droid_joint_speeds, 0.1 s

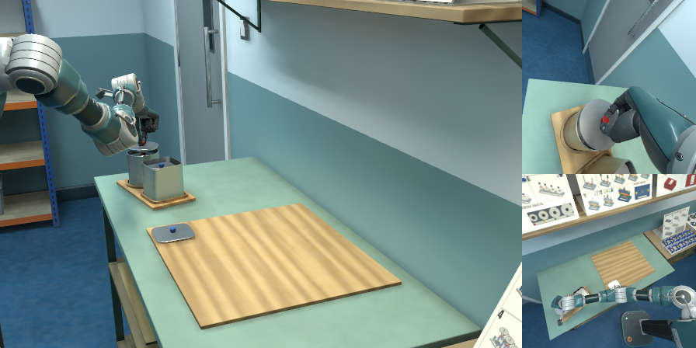R joints 46 15 -18 62 10 -70 23, 733 -222 978, 0 0 -100, 97 -24 0, 4, tips 16 34 124, 16 59 125, 7 45 63, -10 43 56, -22 42 51. Torso joints 826. Base. Camera -1220 -682 1510, 95 4 -32, 3 -100 -2

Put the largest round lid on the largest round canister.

[0.00, 0.00, 0.00, 0.00, 0.00, 0.00, 0.00, 1.00, 0.000, 0.000, 0.000, 0.000, 0.000, 0.000, 0.000, 0.000, 0.000, 0.000, 0.000, 0.000, 0.000, 0.000, 0.000, 0.000, 0.000, 0.000, 0.00]
